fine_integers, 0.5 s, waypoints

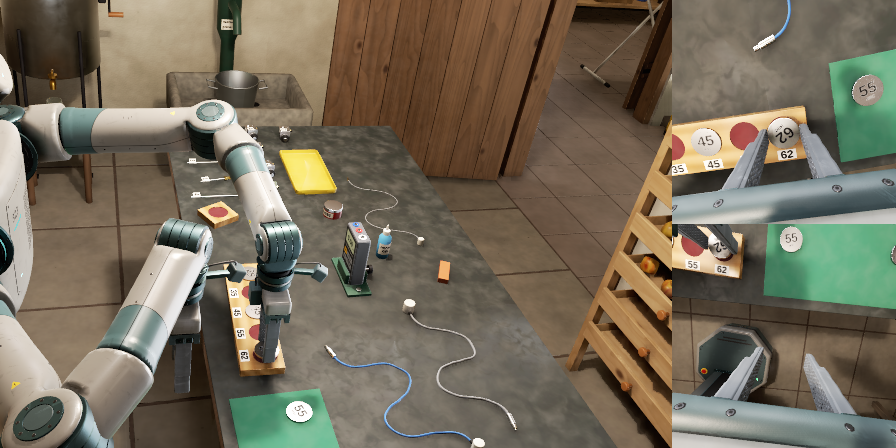R 416 -322 160, 0 0 -100, 3 -100 0, 64. L 591 -156 43, 0 0 -100, 3 -100 0, 49. Camera 382 -1207 1072, 24 80 -56, 97 -19 13
41571,-32243,16009,-31411,-516,53,6398,59067,-15596,4264,-31404,-417,40,4904

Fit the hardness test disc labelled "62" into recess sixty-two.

41573,-32214,16014,-31422,-519,49,6399,58887,-15493,3525,-31415,-418,39,4111
